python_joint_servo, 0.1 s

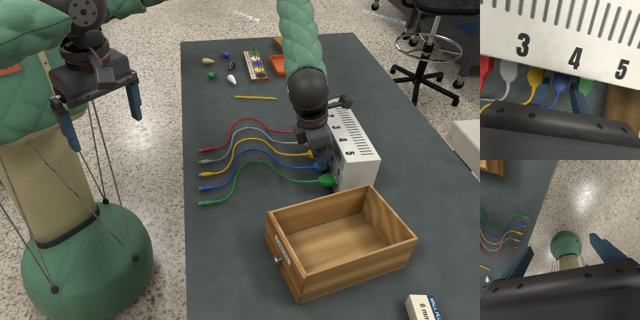R joints 106 35 -85 114 -72 98 -99, 640 -42 300, 0 0 -100, 0 -100 0, 110. L joints 111 52 -122 102 84 -75 100, 822 382 68, 16 20 -97, 78 -63 -1, 39. Torso joints 617. Camera 1176 -274 693, -52 55 -66, 73 69 0
right.servo_j([1.849, 0.617, -1.478, 1.996, -1.264, 1.704, -1.732])
right.gripper.move(0.110)
left.servo_j([1.943, 0.905, -2.131, 1.774, 1.474, -1.310, 1.746])
left.gripper.move(0.039)
torso.move(0.617)

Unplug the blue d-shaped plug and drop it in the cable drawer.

right.servo_j([1.850, 0.618, -1.477, 1.997, -1.264, 1.704, -1.731])
left.servo_j([1.921, 0.905, -2.132, 1.760, 1.459, -1.291, 1.741])
